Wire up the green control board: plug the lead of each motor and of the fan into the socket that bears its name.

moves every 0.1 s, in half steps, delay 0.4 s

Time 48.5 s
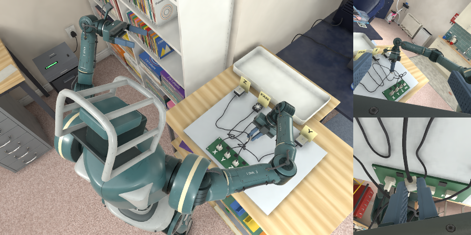C560 R565781380445582484573539444015e571718320 L452675441593512466472464411110e377729421

R531478455535486507500
R528482454535486505500
R526486450534486503500
R520488446534486501500
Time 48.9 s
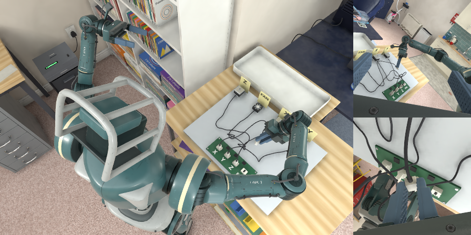C560 R573773371438579500575558468015e574714303 L452675441593512466472464411110e377729421

R514490445536488499500
R504494444536488497500
R492496444536488497500
R482502447536488495500
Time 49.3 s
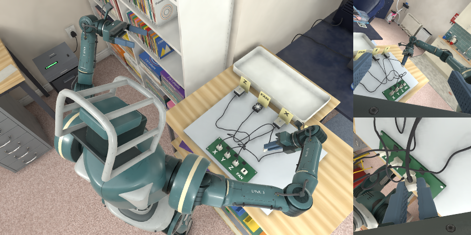C560 R579769360436575514575566493015e573709290 L452675441593512466472464411110e377729421

R470508454536488493500
R461514463533488491500
R454520474533488489500
R451524484535490489500
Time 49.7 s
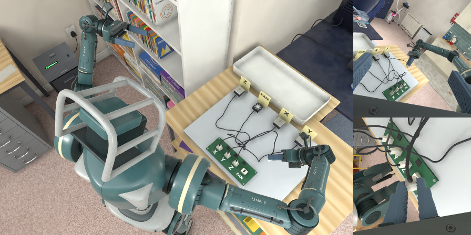C560 R579768348436571528577562518015e570699276 L452675441593512466472464411110e377729421

R451530494535490487500
R456534501533490485500
R461540509533490483500
R465542513533490481500
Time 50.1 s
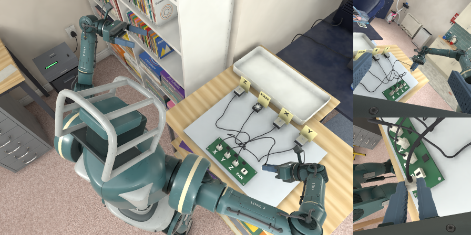C560 R571771341438568539578550537015e567692270 L452675441593512466472464411110e377729421

R473542514532490479500
R483540513530490480500
R489532511527492482500
R496522506519494486500
